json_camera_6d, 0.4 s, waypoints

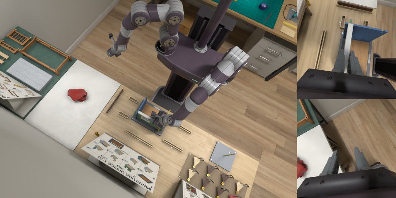R -266 -335 1314, -43 -6 90, 74 -59 32, 43. L 20 130 1202, -56 3 83, 50 -79 37, 15. Base. Camera 1329, 9 -37 -92
{"right": {"position": [-0.266, -0.335, 1.314], "rotation": [-0.513, -0.802, -0.305, 0.740, -0.594, 0.317], "gripper": 0.043}, "left": {"position": [0.020, 0.130, 1.202], "rotation": [-0.664, -0.618, -0.421, 0.499, -0.785, 0.366], "gripper": 0.015}, "base": [0.000, 0.000, 0.000]}

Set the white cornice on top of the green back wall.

{"right": {"position": [-0.266, -0.335, 1.314], "rotation": [-0.513, -0.802, -0.305, 0.740, -0.594, 0.317], "gripper": 0.044}, "left": {"position": [0.019, 0.132, 1.209], "rotation": [-0.662, -0.619, -0.422, 0.499, -0.784, 0.369], "gripper": 0.000}, "base": [0.000, 0.000, 0.000]}
